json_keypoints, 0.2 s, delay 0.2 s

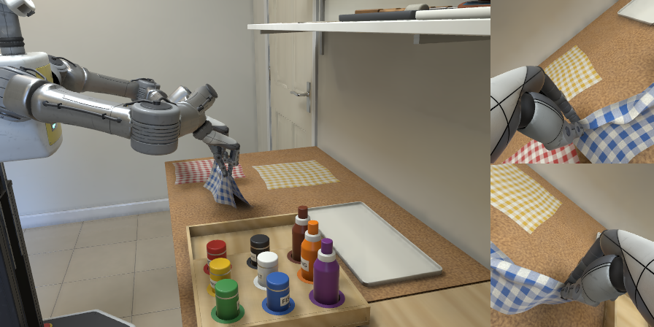R 624 -127 126, 3 -1 -100, 100 -6 3, 0, tips 17 44 135, 18 56 136, 7 49 68, -11 46 60. L 637 68 128, 3 -1 -100, -100 7 -3, 0, tips 17 -42 134, 18 -57 135, 7 -48 68, -11 -46 60. Base. Camera 375 -1354 568, 23 92 -32, 97 -26 -4
{"right": {"points": [620.7, -125.9, 245.9, 614.3, -126.4, 125.7, 634.3, -127.6, 126.3], "thumb": [17.3, 43.6, 135.5], "index": [18.1, 56.0, 135.8], "middle": [7.0, 48.5, 67.6], "ring": [-10.8, 46.2, 60.1]}, "left": {"points": [633.5, 68.3, 248.2, 626.6, 68.3, 128.0, 646.5, 67.0, 128.5], "thumb": [17.2, -42.1, 133.6], "index": [18.5, -57.1, 134.8], "middle": [6.9, -48.4, 67.6], "ring": [-10.9, -46.2, 60.2]}, "base": [0.0, 0.0, 0.000]}

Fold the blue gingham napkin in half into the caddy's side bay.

{"right": {"points": [619.7, -126.1, 279.1, 612.9, -126.7, 158.8, 632.8, -127.8, 159.4], "thumb": [22.0, 80.6, 117.7], "index": [24.8, 21.1, 116.7], "middle": [7.0, 48.0, 68.0], "ring": [-10.8, 46.0, 60.4]}, "left": {"points": [632.7, 70.1, 281.5, 625.5, 70.3, 161.3, 645.5, 69.0, 161.7], "thumb": [20.2, -72.1, 118.6], "index": [23.3, -28.5, 119.5], "middle": [6.8, -48.4, 67.5], "ring": [-10.9, -46.3, 60.2]}, "base": [-0.1, 0.1, 0.000]}
